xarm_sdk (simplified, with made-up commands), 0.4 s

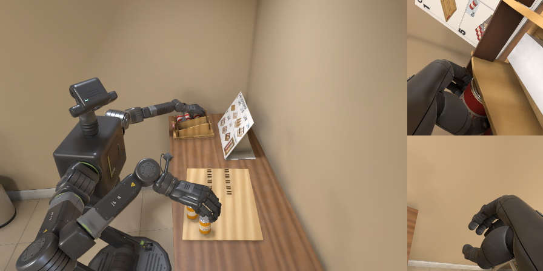R 477 -325 1198, 41 -7 -91, 89 -16 42, 24, tips 16 27 124, 21 67 125, 4 66 125, -13 67 121, -28 69 109. L 372 822 858, 13 52 -85, -95 -18 -26, 46, tips 14 -14 125, 21 -74 126, 4 -76 126, -12 -76 122, -28 -70 109. Base. Camera 480 -872 1843, -3 83 -56, 100 4 1
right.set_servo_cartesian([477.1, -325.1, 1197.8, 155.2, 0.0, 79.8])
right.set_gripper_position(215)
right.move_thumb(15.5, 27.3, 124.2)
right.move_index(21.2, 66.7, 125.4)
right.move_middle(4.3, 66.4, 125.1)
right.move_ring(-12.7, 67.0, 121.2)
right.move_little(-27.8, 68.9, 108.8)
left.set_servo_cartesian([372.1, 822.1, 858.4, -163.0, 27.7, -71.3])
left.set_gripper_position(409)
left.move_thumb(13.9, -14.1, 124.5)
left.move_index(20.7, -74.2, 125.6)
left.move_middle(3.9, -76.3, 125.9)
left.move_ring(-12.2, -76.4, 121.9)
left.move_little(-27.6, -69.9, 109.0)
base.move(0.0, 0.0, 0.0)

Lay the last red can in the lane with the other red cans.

right.set_servo_cartesian([476.9, -324.7, 1197.9, 155.2, 0.0, 79.8])
right.move_thumb(15.5, 27.4, 124.2)
right.move_middle(4.4, 66.3, 124.9)
right.move_ring(-12.7, 67.0, 121.1)
right.move_little(-27.7, 68.4, 108.8)
left.set_servo_cartesian([376.1, 823.4, 856.1, -162.9, 27.7, -71.2])
left.set_gripper_position(277)
left.move_thumb(13.8, -36.1, 120.5)
left.move_index(20.7, -64.2, 123.6)
left.move_middle(4.2, -67.9, 123.9)
left.move_ring(-12.5, -72.0, 120.8)
left.move_little(-27.5, -69.7, 108.9)
base.move(-0.2, -0.1, 0.0)
